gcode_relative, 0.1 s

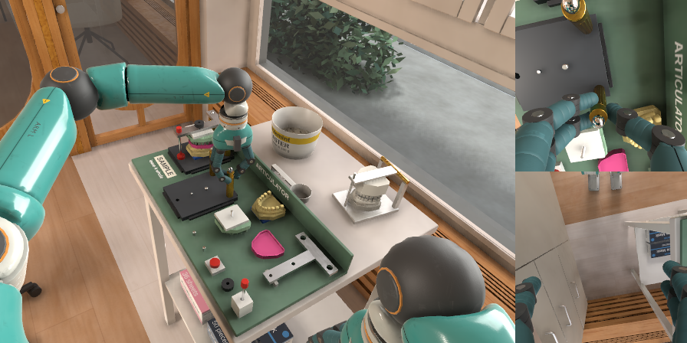R 436 -55 1081, 0 0 -100, 0 100 0, 126, tips 0 -75 146, 12 74 147, -12 74 147. L 497 491 956, 0 0 -100, 100 -10 0, 6, tips 0 12 144, 12 -11 146, -12 -11 146. Camera 238 -143 1553, 35 68 -65, 91 -40 7

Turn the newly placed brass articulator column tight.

T2 G91 G1 X-0.5 Y-0.2 Z-0.2 A0.1 B-0.2 C-11.5 S0.0
T2 M100 (thumb) 0.0 -2.2 -2.0
T2 M100 (index) 0.0 1.6 -1.1
T2 M100 (middle) 0.0 1.6 -0.6
